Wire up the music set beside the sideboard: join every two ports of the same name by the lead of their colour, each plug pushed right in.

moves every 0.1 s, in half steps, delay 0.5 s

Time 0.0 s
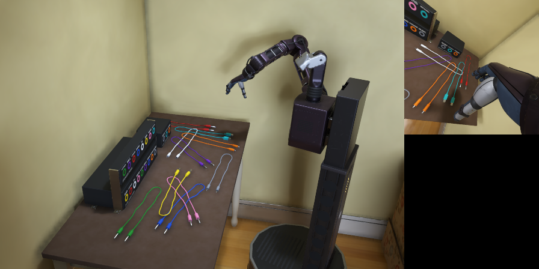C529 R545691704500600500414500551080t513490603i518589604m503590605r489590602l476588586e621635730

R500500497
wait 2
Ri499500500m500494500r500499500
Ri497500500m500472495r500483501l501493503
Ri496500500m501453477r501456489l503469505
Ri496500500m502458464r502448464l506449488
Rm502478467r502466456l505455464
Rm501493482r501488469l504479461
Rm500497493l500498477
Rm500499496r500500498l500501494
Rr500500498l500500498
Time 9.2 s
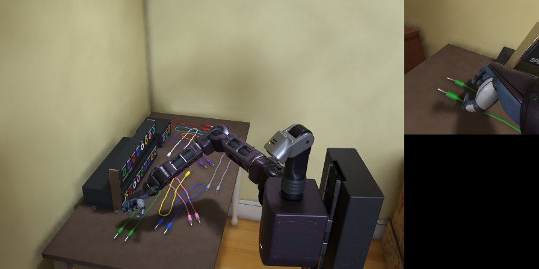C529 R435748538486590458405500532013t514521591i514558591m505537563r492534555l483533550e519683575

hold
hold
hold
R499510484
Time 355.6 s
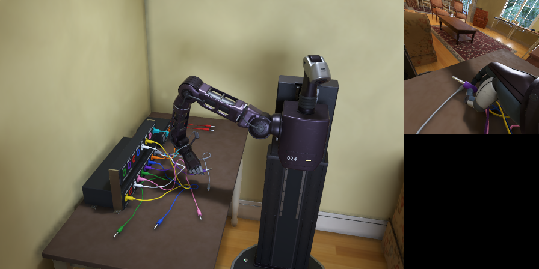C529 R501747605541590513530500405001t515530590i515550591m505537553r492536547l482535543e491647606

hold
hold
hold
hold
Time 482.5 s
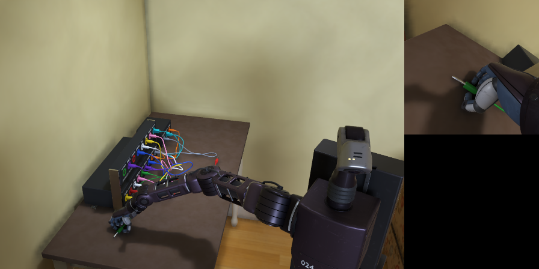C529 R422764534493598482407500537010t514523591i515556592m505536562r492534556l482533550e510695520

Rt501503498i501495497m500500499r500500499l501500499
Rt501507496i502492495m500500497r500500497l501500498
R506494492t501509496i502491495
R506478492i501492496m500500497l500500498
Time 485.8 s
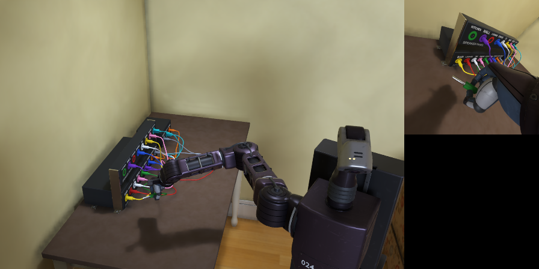C529 R455733549483598494462499592002t515528590i515548592m505538553r492536547l482535543e540678535

R486478537501540499500e435486474
R479480535500536500500e427488468
R463490528500528500500e414500459
R450500521500518500500e407514449
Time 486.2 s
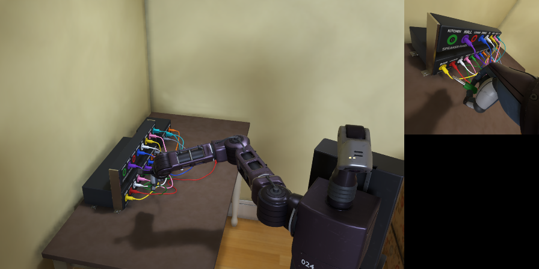C529 R452728558481598498489500599002t515528590i515548592m505538553r492536547l482535543e532671533

R449508511
R460508505501504499500
R480506497
hold
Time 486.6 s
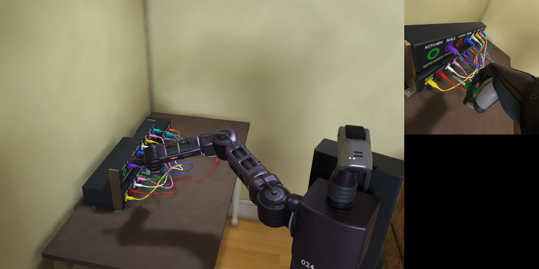C529 R449724566482598503515500599002t515528590i515548592m505538553r492536547l482535543e521664529

R507500490
hold
hold
R509502492500500500500
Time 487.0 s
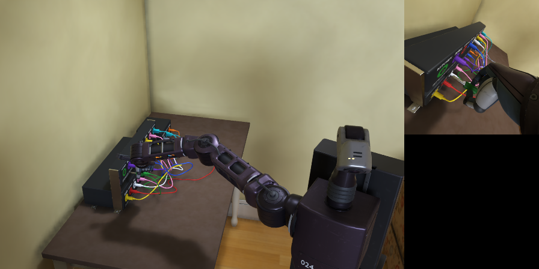C529 R439724571483598504523500597002t515528590i515548592m505538553r492536547l482535543e506666521

hold
hold
hold
R504504490500502503500
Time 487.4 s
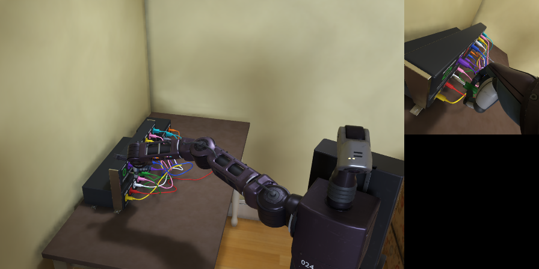C529 R437724571483598504523500597002t515528590i515548592m505538553r492536547l482535543e504667519

R500506492501504504500
R497508491501504507500
R497506494
R497504491500502503500
R497502491501502504500
R501500493506502517500
R504498493510500530500
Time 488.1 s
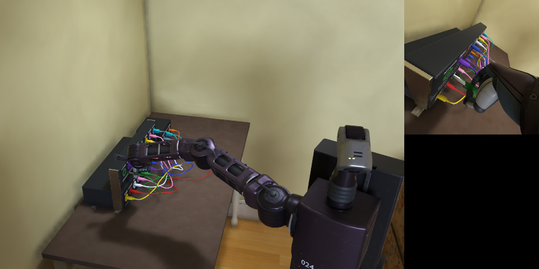C529 R437725571481598505524500597002t515528590i515548592m505538553r492536547l482535543e504667519

R509498494511500540500
R507500493510500541500
R506500492506500528500
Rt502513494i503487492
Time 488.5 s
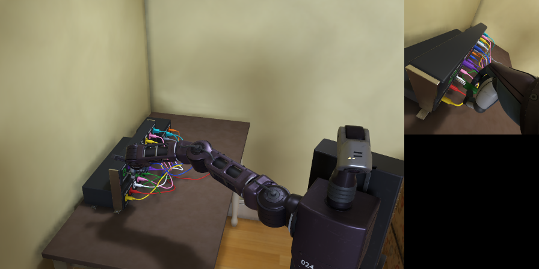C529 R434726572478597506526500597002t515528590i515548592m505538553r492536547l482535543e501669517

hold
hold
hold
R504498490500504500500t503520489i504482487
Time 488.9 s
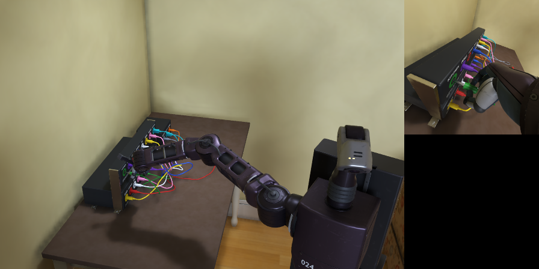C529 R433725573456589513526499597002t515528590i515548592m505538553r492536547l482535543e510666523

R504496487500506500500t504525483i506477480
R497496489t504525482
R492498491t504526482i506476479
R489500494500502500500
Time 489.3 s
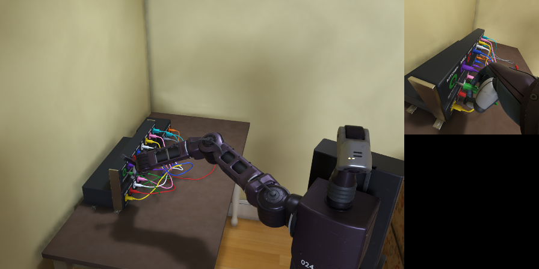C529 R432725572451586513526500597003t515528590i515548592m505538553r492536547l482535543e512665524

R489500494500506500500t505525482
R489500494500506500500
R490500493499506499500
R490500493499506499500
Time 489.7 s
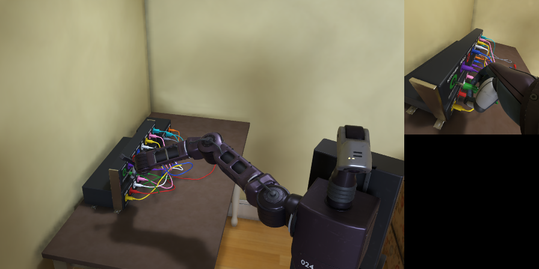C529 R432725572452586515528500596002t515529590i515548592m505538553r492536547l482535543e511665524

R490500493500508500500
R489502491500508500500
R490502490500508500500
R492502489499506499500
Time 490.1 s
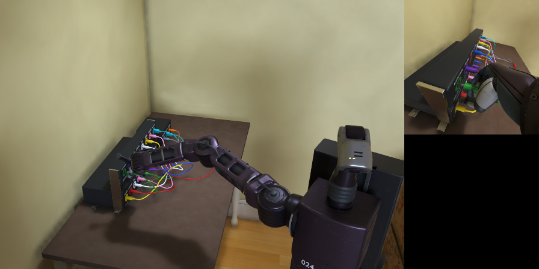C529 R429725573452586516531500595001t514529590i515548592m505538553r492536547l482535543e507667521

R494504489500506497500
R506514494503512492500
R482526459494506489500
R513508499501506493500t508525483i506476482
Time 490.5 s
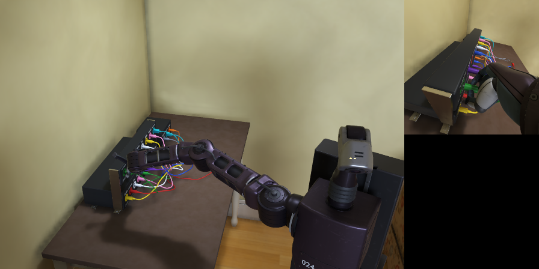C529 R427724573453587518536500593001t513529590i515548592m505538553r492536547l482535543e502669518

R493488484499490510500
R494488489501486510500
R494492483499482507500t509526481
R503498483500490500500t511527480i506476479
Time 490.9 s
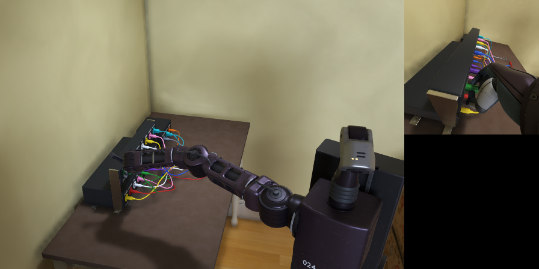C529 R426725574456587521541499591001t511530589i516548590m505538553r492536547l482535543e497673513

R507500482
hold
hold
hold
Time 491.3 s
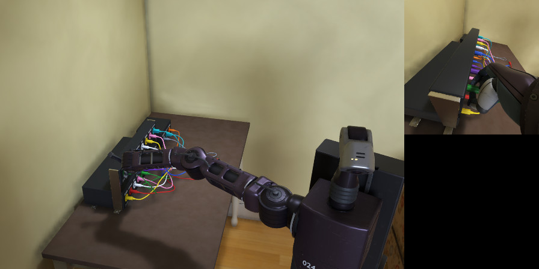C529 R425725574454587520540500592001t507530590i516547591m505539552r492536547l482535543e497672514

hold
R504498482500500500500
hold
hold
